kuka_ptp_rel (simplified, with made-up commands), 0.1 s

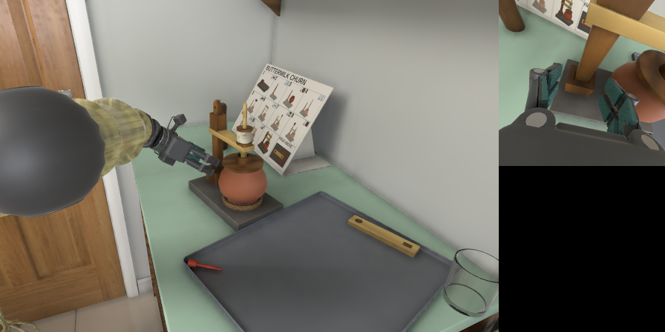R joints 136 60 41 131 45 60 92, 731 -312 108, 79 -10 -61, -13 -99 0, 74. Torso joints 638. Base. Camera 235 -981 521, 63 62 -46, 71 -70 3

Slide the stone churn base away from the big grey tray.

PTP_REL {A1 -0.84, A2 -0.38, A3 -0.04, A4 -0.70, A5 -0.64, A6 -0.51, A7 0.36}
